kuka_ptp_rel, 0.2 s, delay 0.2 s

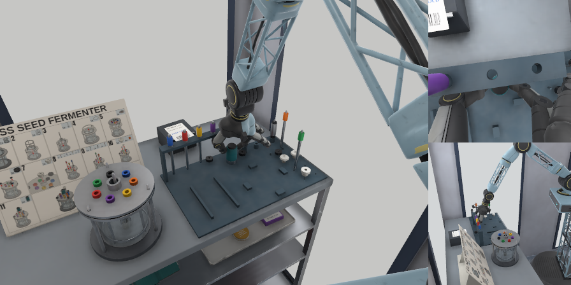R joints -7 50 0 101 -9 8 96, 820 95 76, 35 3 -94, 16 -99 3, 36, tips 0 -31 176, 30 125 157, 0 29 178, -30 125 157. Torso joints 647. Camera 2 285 690, 81 -12 -58, -16 -99 -1

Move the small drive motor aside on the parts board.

PTP_REL {A1 0.08, A2 -0.58, A3 0.06, A4 0.39, A5 0.04, A6 0.17, A7 -0.09}
GRIP(18.9)
SET_thumb({thumb_x 0.0, thumb_y 9.4, thumb_z -4.2})
SET_index({index_x 0.0, index_y -3.1, index_z 3.0})
SET_middle({middle_x 0.0, middle_y -12.9, middle_z -7.2})
SET_ring({ring_x 0.0, ring_y -3.2, ring_z 2.1})
